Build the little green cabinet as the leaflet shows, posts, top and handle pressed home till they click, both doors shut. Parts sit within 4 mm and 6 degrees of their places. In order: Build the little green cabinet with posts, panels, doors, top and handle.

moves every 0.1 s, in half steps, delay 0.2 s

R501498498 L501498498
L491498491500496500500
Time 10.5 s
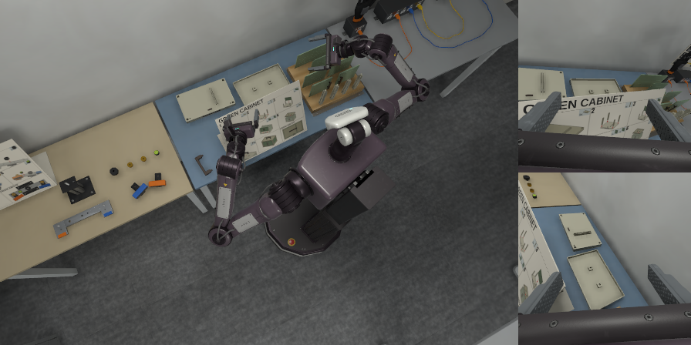C574 R555808470417553519500466594110e666816433 L486815405510541590594467505110e468833287

L474500479500490500500e515514491
L454500466500484500500e532546508
L435500455500478500500e540558518
L425500448500474500500e534536494
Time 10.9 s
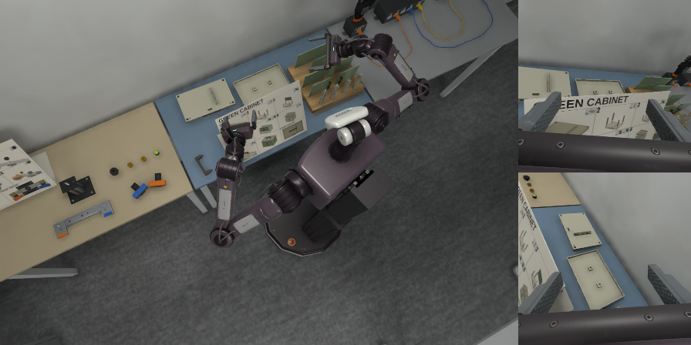C574 R555808470417553519500466594110e666815433 L481815402504541591594467511110e471838287

L421500446500472500500e526500453
L429500452500474500500e520478437
L442498458499480502500e516478446
L457498469499484502500e512484464
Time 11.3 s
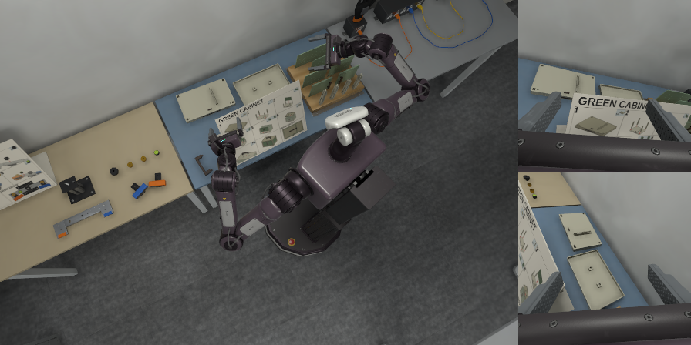C574 R555808470417553519500466594110e666815433 L463815390485541590589467531110e478841280

R501500498 L472498480500488500500e509488476
L485500489e505494485
hold
hold
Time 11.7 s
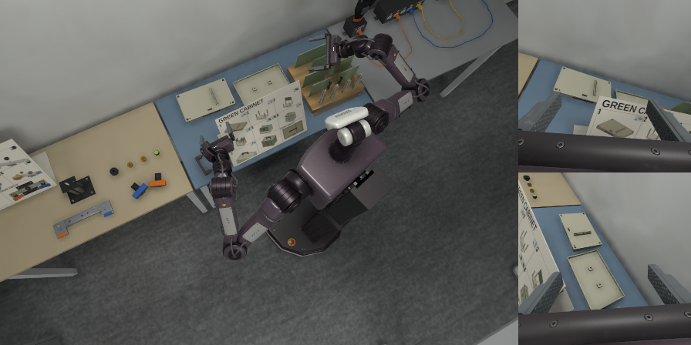C574 R555809470417553519500466594110e666816433 L458815386479541588587467536110e480838274

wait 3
L502498496
hold
L502498496
hold
hold
L501496498
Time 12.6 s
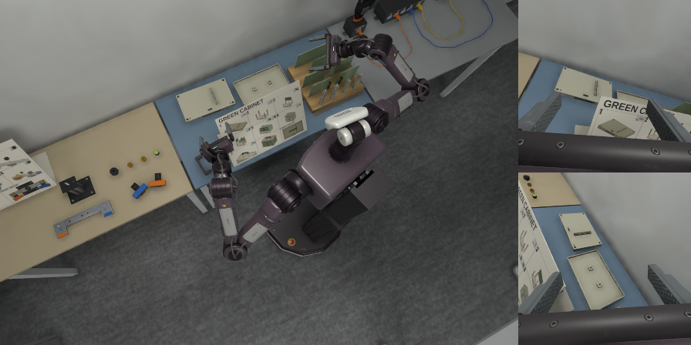C574 R555808470417553519500466594110e666816433 L458815386479542588587467537110e480838274

R501488498e500488500 L501488498e500488500
R501472498e500472500 L501474498e502474501
R502458496e500458500 L502460496e500460500
R502450496e500452504 L502450496e494450499
R502446496e499448506 L502444496e489446499
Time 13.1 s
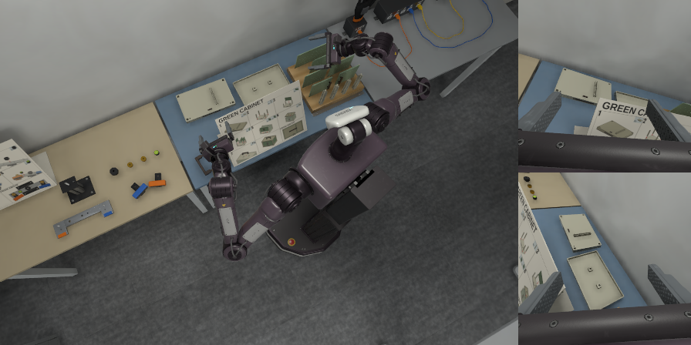C574 R555804470417553519500466594110e666810433 L458811386479542588587467537110e480833274

R501450498e500452504 L501450498e493452501
R501458498e500456500 L501458498e500460500
R501460498e500458500 L501460498e502460501
R503462499e501460498 L501462498e504462500
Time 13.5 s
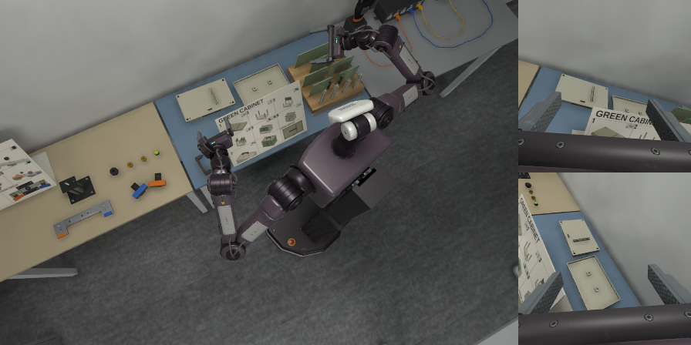C574 R555793470417553519500466594110e666800433 L458800386479542588587467537110e479822274

R503470497e503466495 L502472496e509470500
R502486496e502482496 L503486497e507486499
hold
hold
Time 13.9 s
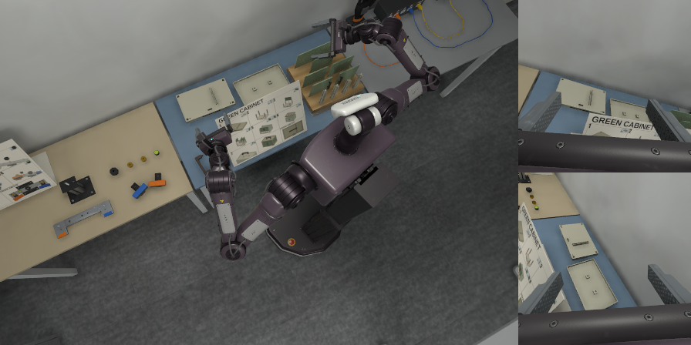C574 R555787470417553519500466594110e667794432 L458793386479542588587467537110e480816274

hold
L499498497
hold
B501505502
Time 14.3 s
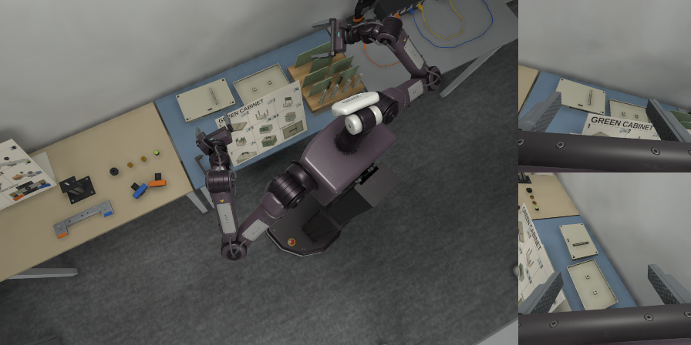C574 R555787470417553519500466594110e667794433 L458793386479542588587467537110e480816274

B504513505
B507522508
B510531512
B512539515
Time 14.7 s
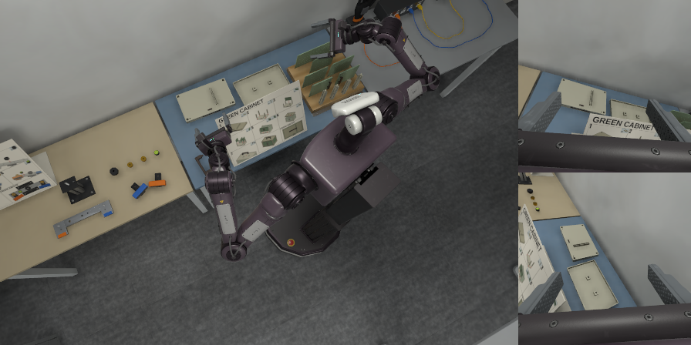C574 R551787469417552518499467594110e660793432 L455793384477542588587468537110e476816270

B514546518
B515552520
B517557521
B518561523
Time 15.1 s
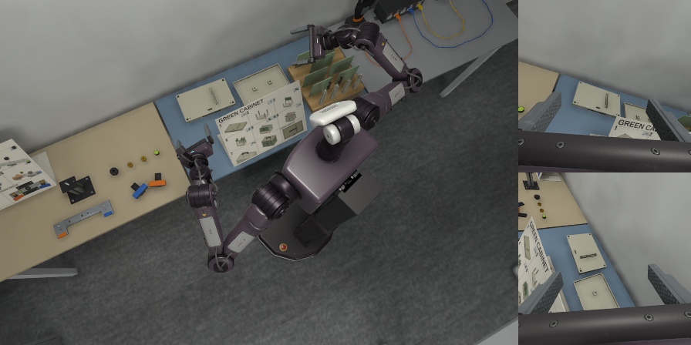C574 R523787457416553513494466594110e637793427 L431793367473542587584467542110e462816256

B518564524
B518564525
B519564525
B518563524
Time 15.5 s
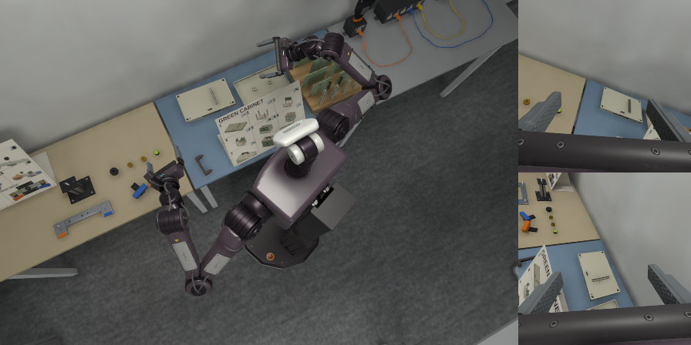C574 R488787440415553507487466593110e605794418 L404793343467542585581467548110e442816235

B517560522
B516555521
B515550519
B513543517
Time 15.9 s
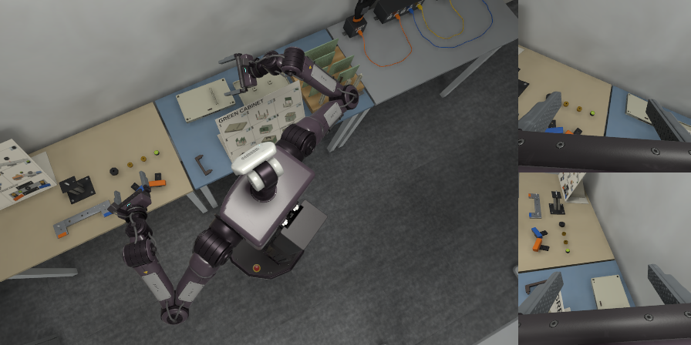C574 R460787423415553502481466592110e574794407 L382793321461542582578467553110e425816213

B511536514
B509528511
B506519507
B503510504
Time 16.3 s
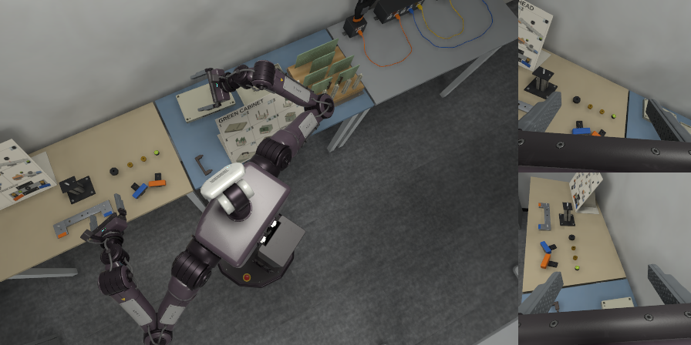C574 R439786408415553498477466591110e556794400 L366793303457541580575467557110e415816199

hold
hold
hold
hold
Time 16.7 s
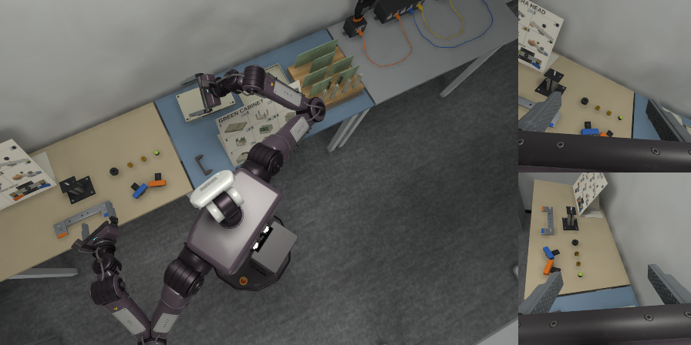C574 R435787406415553497476466591110e553794398 L363793300457541580575467558110e414816197

hold
R498498496
hold
hold
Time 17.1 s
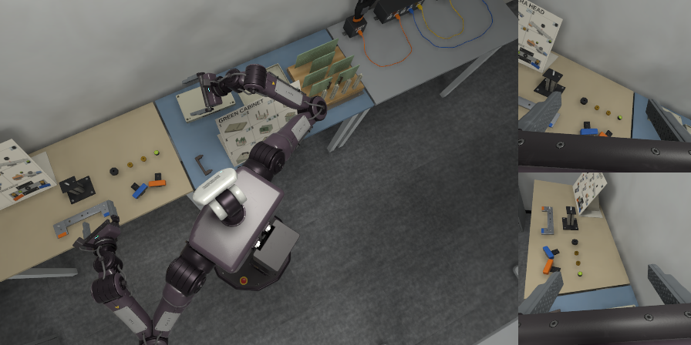C574 R435787406415553497476466591110e553794399 L363793300457542580575467558110e414816197

hold
hold
R498502496498498499500
R494508495495496496500
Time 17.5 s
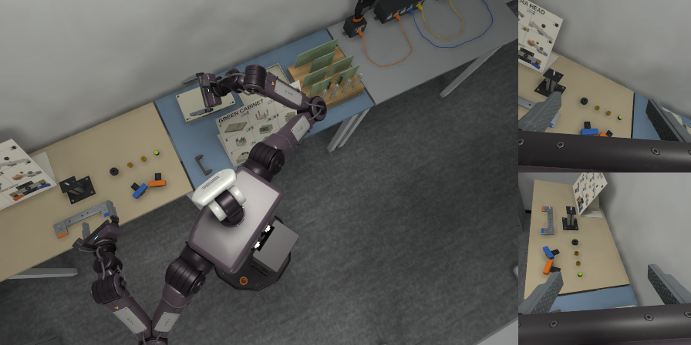C574 R435787406415553497476466591110e553794399 L363793300456542580575467558110e414816197

R489512494494496492500
R485518496490494490500e486472520
R484526497489494485500e481466523
R486532501488494483500e485454521
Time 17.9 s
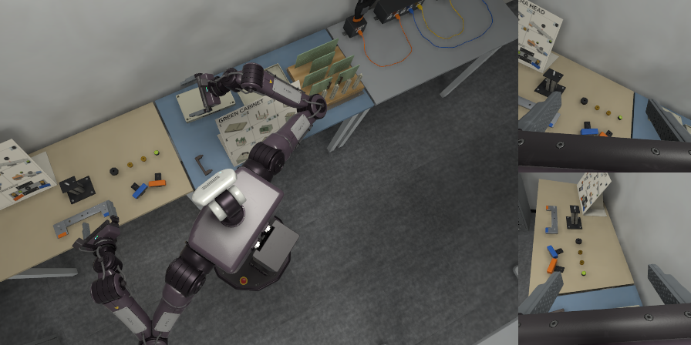C574 R433790405418557491471472592110e551789401 L363793300456542580575467558110e414816197

R491538505485496480500e486446520
R495544512485498477500e483440520
R502548525486502473500e479430516
R512550539487506471500e483424512
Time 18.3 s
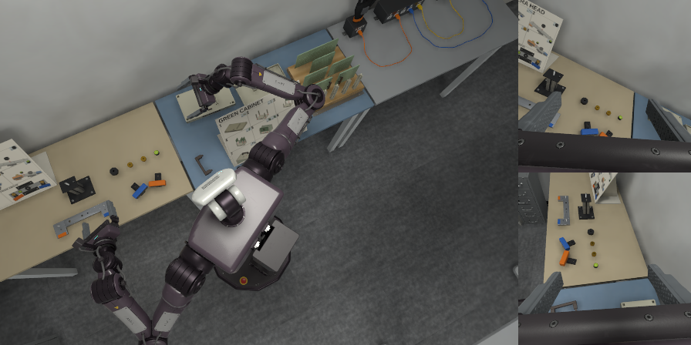C574 R430797406427566483465485593110e548778406 L363793300456542580575467558110e414816197

R526548553489512473500e487424503
R540544564490518471500
R554536579495522472500e491422492
R566530586496526473500e491418485
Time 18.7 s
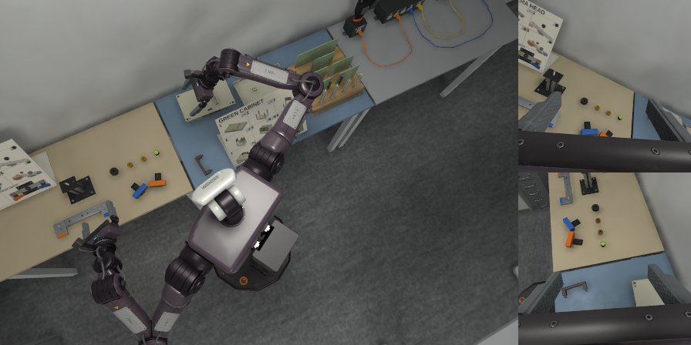C574 R433808416441578480470501595110e545762407 L363793300457542580575467558110e414816197

R577516592499530476500e497422479
R585506591501530477500e498430477
R591496588502530481500e498436475
R591486581503530484500e499444473
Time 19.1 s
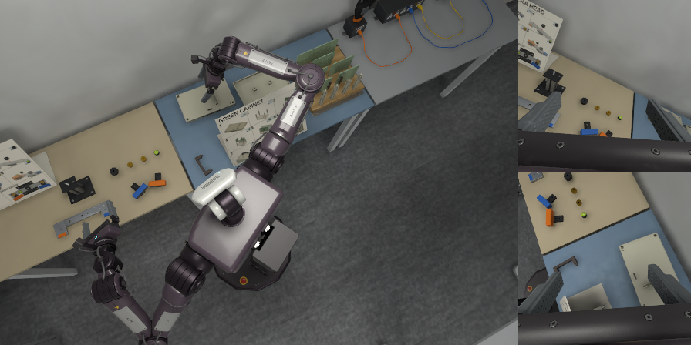C574 R450814439456589489494509599110e545747403 L363793300456542580575467558110e414816197

R588482570503528487500e500454474
R576480555505524491500e501462477
R564480542504520493500e500470482
R547482528502514494500e497480487
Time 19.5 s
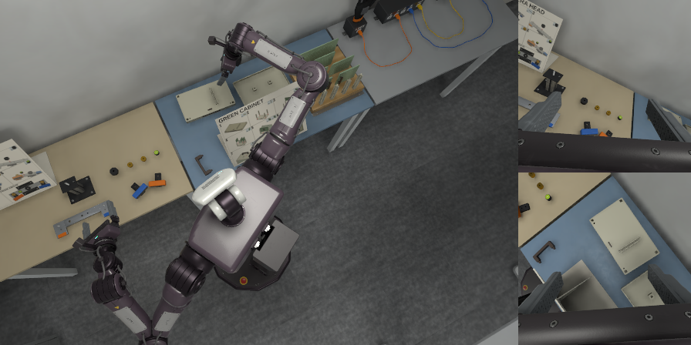C574 R467811454462593499513507599110e545736397 L363793300456542580575467558110e414816197

R528488516503508497500e498488493
hold
hold
hold
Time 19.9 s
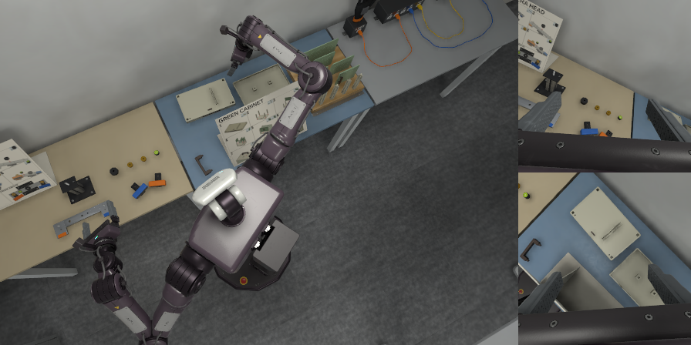C574 R476808460465594504523504597110e546733395 L363793300456542580575467558110e414816197

hold
hold
R502498494
hold
R502496494
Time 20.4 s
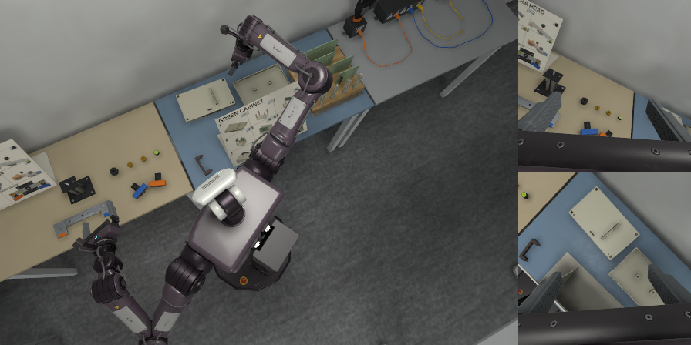C574 R476808459465594504522504597110e546733395 L363793300456542580575467558110e414816197

hold
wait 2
R503500500
R512500505501502498500
R525500510501506498500
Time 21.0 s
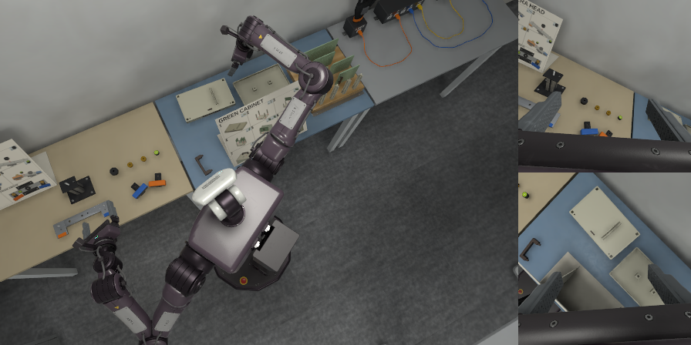C574 R476808459466594504522504597110e546733395 L363793300456542580575467558110e414816197

R541502516503510500500
R555504522504514498500e513496487
R569506526504518498500e513492485
R585508529504520498500e518494481
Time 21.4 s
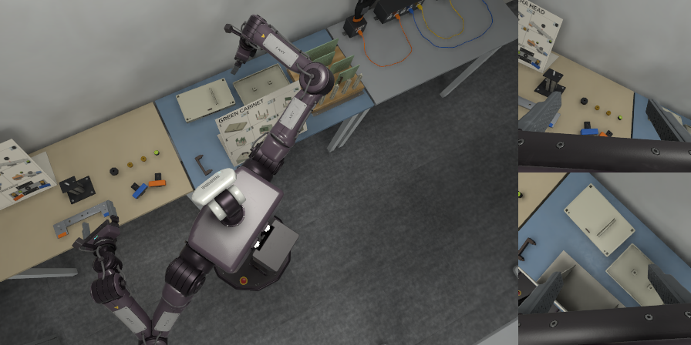C574 R482809462467594507528503596110e548733393 L363793300457542580575467558110e414816197

R599510530505524497500e522498479
R612514528505526497500e525500476
R624518522504528498500
R632520516504530498500
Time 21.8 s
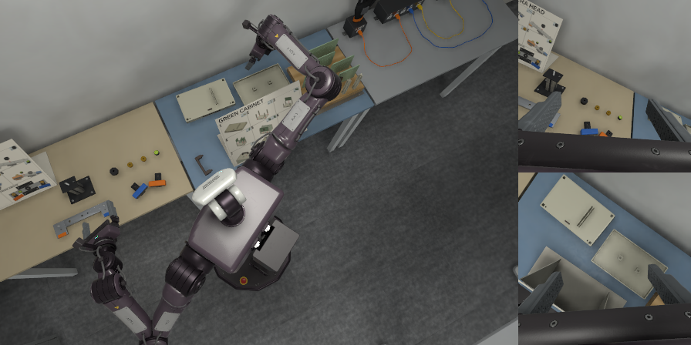C574 R502811470470594515543499590110e554732388 L363793300457542580575467558110e414816197

R637526507503530497500
R642532498501532498500
R641536487501532498500
R637540476501530498500
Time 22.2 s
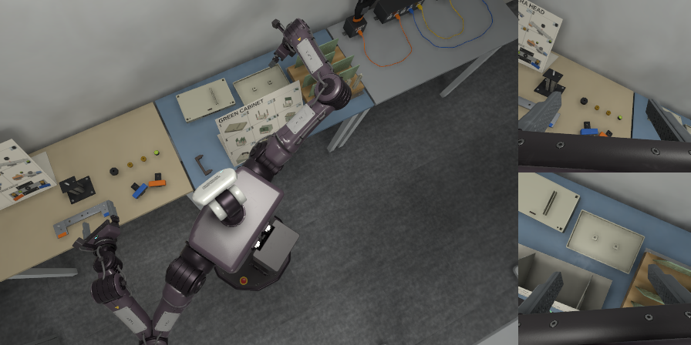C574 R531817473476594523562497578110e561734381 L363793300457542580575467558110e414816197

R629544466500528500500
R617548459497526500500
R602548455497524500500e527524473
R589544455497522500500e527524473
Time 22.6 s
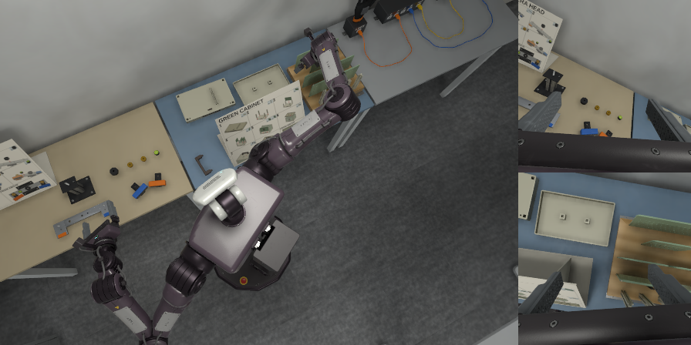C574 R560827468481594528578497562110e567737374 L363793300457542580575467558110e414816197

R575542456497518500500
R559536460497514500500
R542528468497512500500
R528516476498508499500
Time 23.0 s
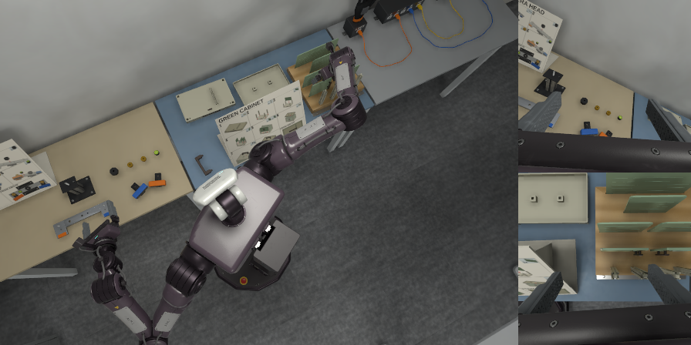C574 R579837459485595528587499550110e572742369 L363793300457542580575467558110e414816197

R514506486500504500500
hold
hold
hold
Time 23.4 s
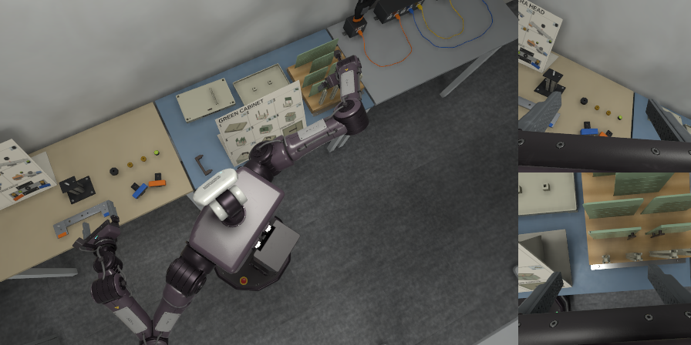C574 R584840455486595528589500545110e573743367 L363793300456542580575467558110e414816197

hold
hold
R498498499
hold
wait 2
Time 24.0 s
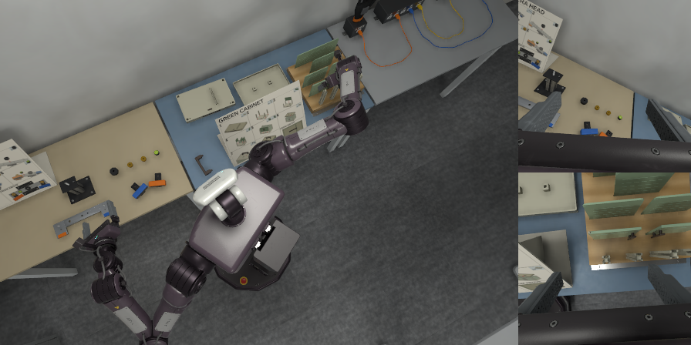C574 R584840455486595528589500545110e573743367 L363793300456542580575467558110e414816197

R498512506507500504460
R493530515515500507460
R491550521521500509460
R491564524522500511500
R492572519518500510500
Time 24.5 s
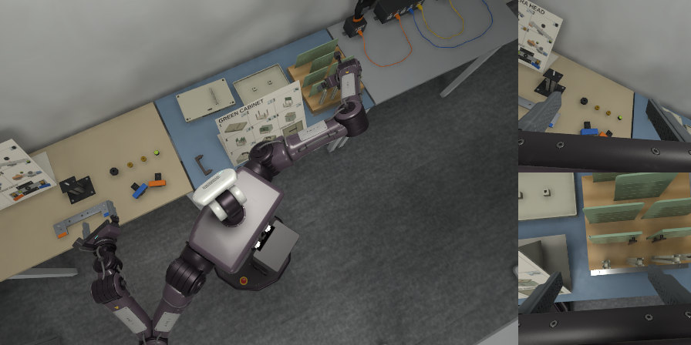C574 R583845458483592534589500545110e576749366 L363793300457542580575467558110e414816197

R494572511512500505460e512560505
R497566503506502502460
R500560497
R501546496501500498500
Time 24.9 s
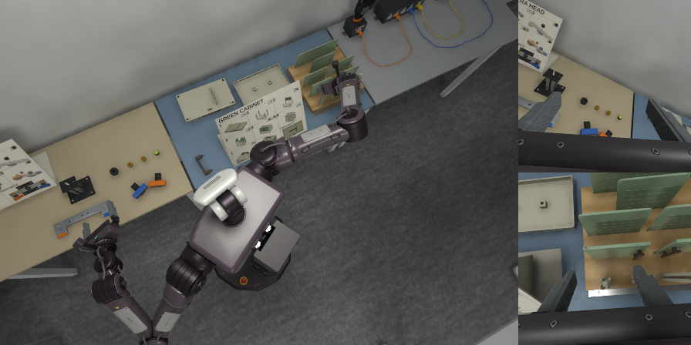C574 R581861462477587544589500545059e579761367 L363793300457542580575467558110e414816197

R500530497
R500514497
hold
hold
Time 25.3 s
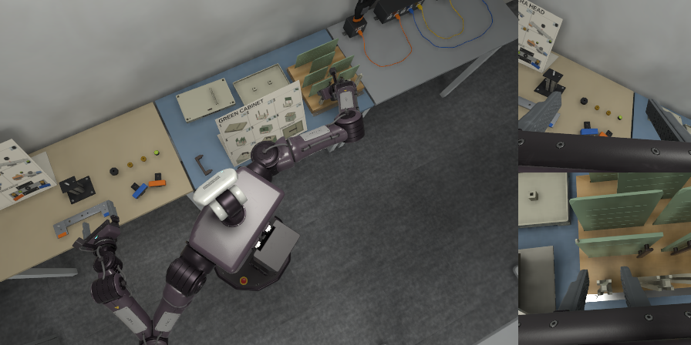C574 R581870462478586545589500545040e578766370 L363793300456542580575467558110e414816197

hold
R500498497500500500460
hold
hold
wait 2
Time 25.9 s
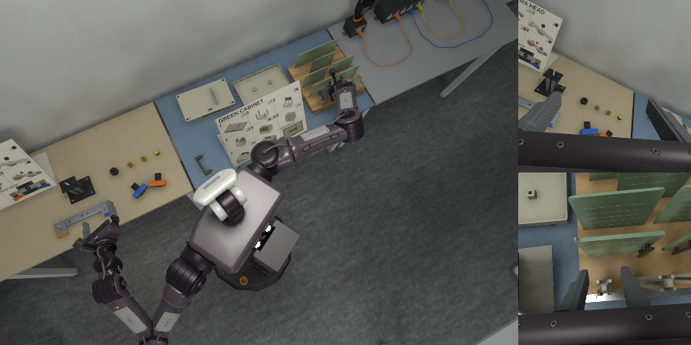C574 R581871462478587545589500545039e578766370 L363793300456542580575467558110e414816197

hold
hold
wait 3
R501472496
R501446496
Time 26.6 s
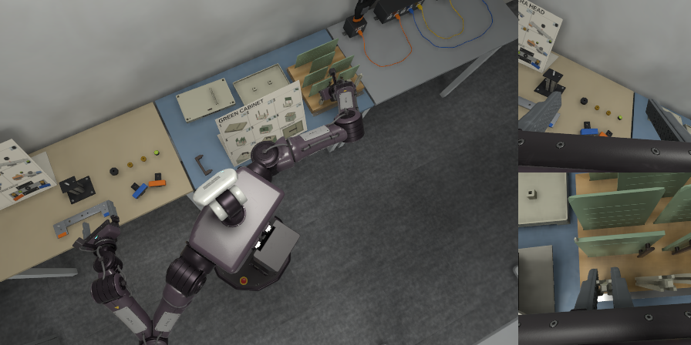C574 R581871462478587545589500545015e578766370 L363793300456542580575467558110e414816197

R501418496
R498400499e499450476
R497390500e496448473
R490392502e492448478
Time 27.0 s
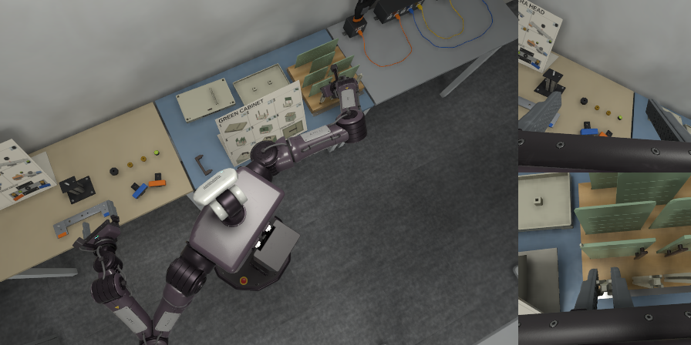C574 R581854461478587545589499545015e579756365 L363793300456542580575467558110e414816197

R468404507e490454487
R446422515e489464494
R422450522e491480508
R403478526e492494519
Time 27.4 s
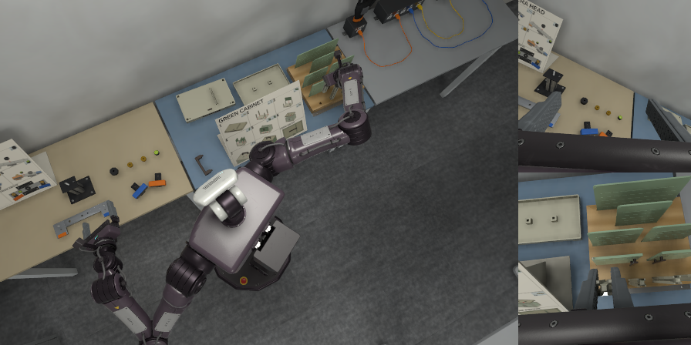C574 R575834464478587545589499545015e577746361 L363793300456542580575467558110e414816197

R395496527500502500500e491504529
R394502524e490508534
R395506520e491510536
R395508514e488510539
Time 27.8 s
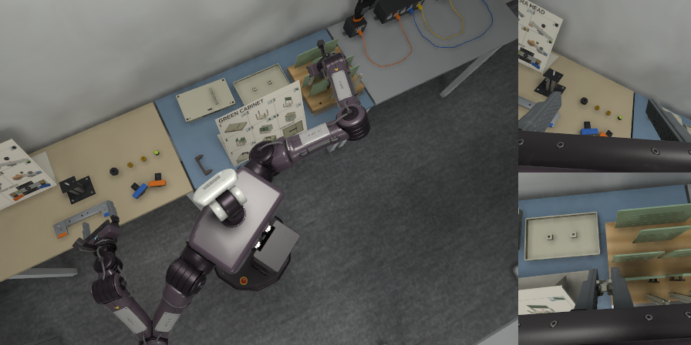C574 R555831469478587545590500544015e575746367 L363793300456542580575467558110e413816197

R394512509e487514541
R394514506500502500500e486522545
R395516504
R395518501
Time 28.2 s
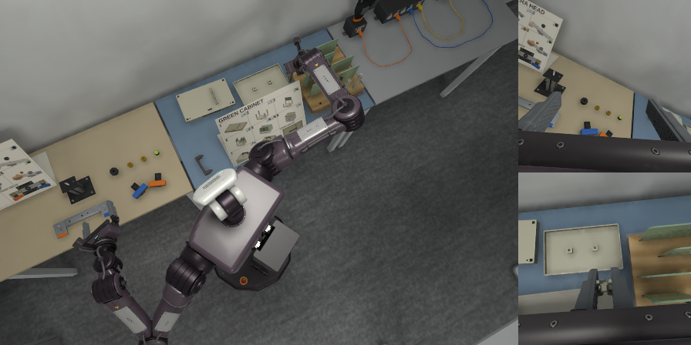C574 R532834472479587545590499544015e572749376 L363793300456542580575467558110e414816197

R395520499
R396520497
R396522494502502501500
R394524493
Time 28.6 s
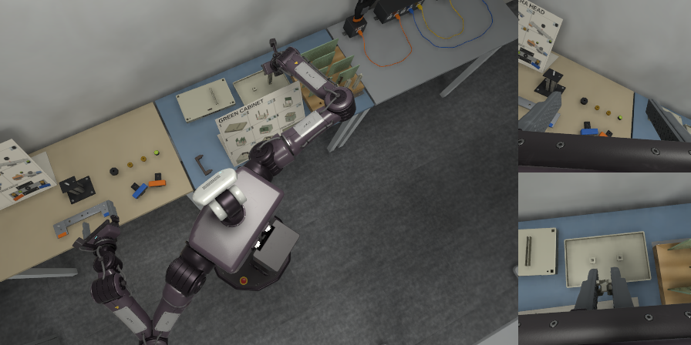C574 R509839473479587545590499543015e566754387 L363793300456542580575467558110e414816197

R394524493
R396522494
R397522493500502500500
R396522494
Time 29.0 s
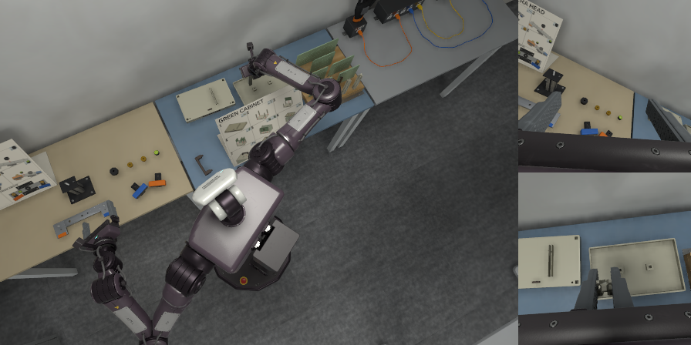C574 R485844472479586546591500542015e556764400 L363793300456542580575467558110e414816197

R396524494
R396524494
R397524493500502500500
R395522491
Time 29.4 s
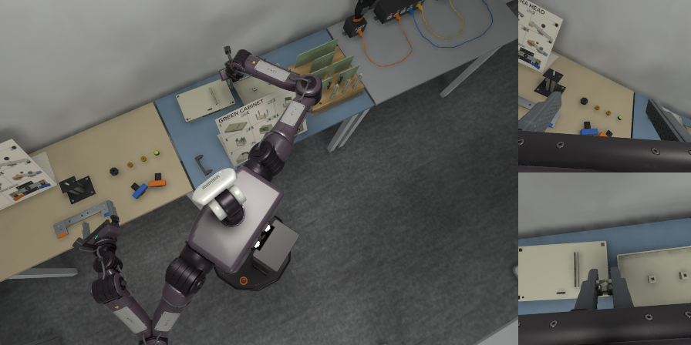C574 R459851472480587545591500541015e540776410 L363793300456542580575467558110e414816197

R394522493e406540523
R396522494
R396520494
R397524493502502501500
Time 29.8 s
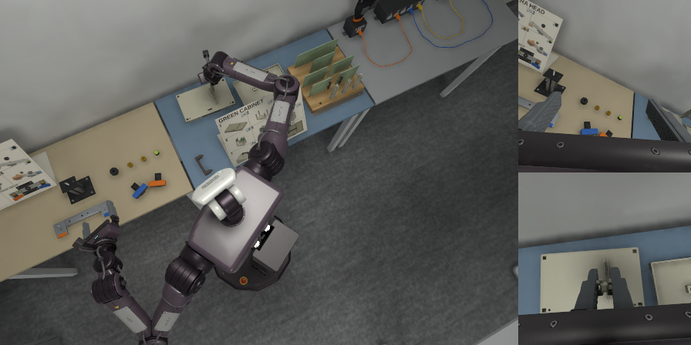C574 R439856471480587545591500541015e520786415 L363793300456542580575467558110e414816197

R397524493502502501500
R401522494
R413518495
R429516495
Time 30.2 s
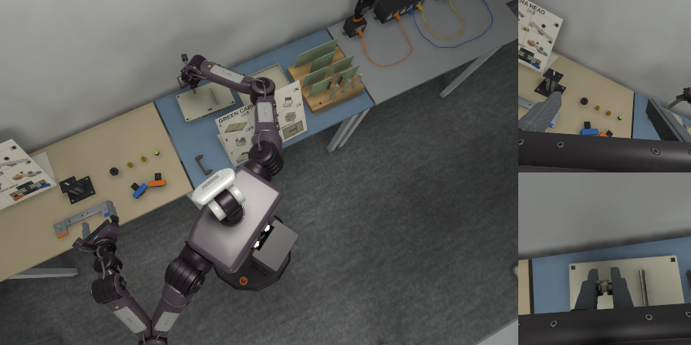C574 R415861470480587546592500540015e497792414 L363793300456542580575467558110e414816197

R449510496
R470506496
R488502498
hold
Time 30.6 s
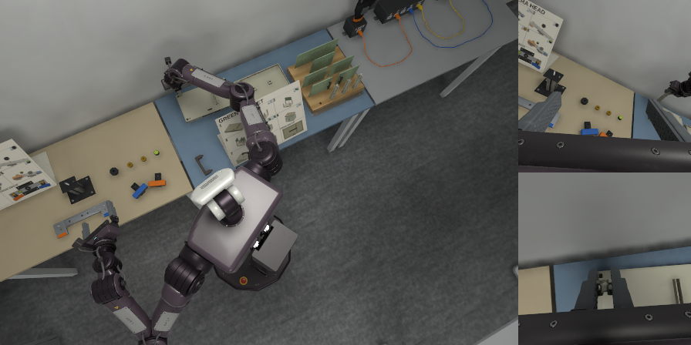C574 R401865469480587546592500540015e484793410 L363793300456542580575467558110e414816197

hold
hold
R501498498500502500500
hold
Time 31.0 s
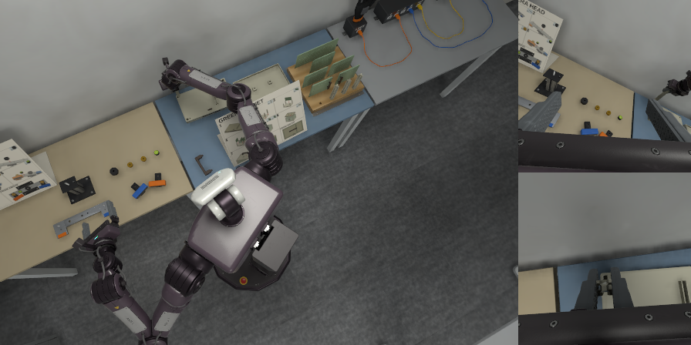C574 R400865469480587546592500540015e484793410 L363793300457542580575467558110e414816197

R496502502
R491508511
R489514514
R494520508
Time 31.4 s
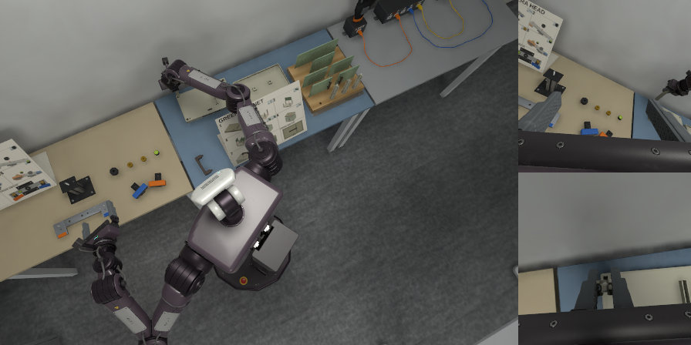C574 R399866470481587546592500539015e481793408 L363793300456542580575467558110e414816197

R500520500
R504520495
R504514498
hold
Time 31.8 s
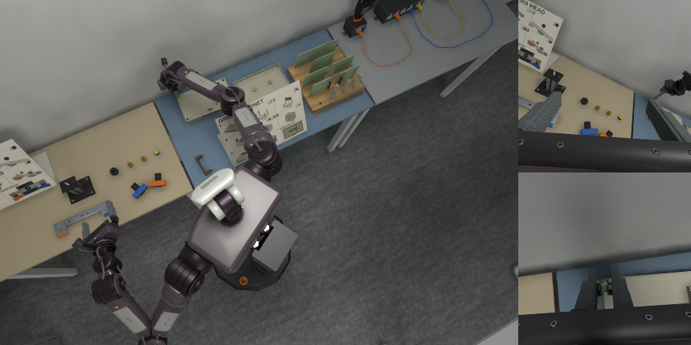C574 R397870472481587546592500539015e478794407 L363793300456542580575467558110e414816197

hold
hold
hold
hold
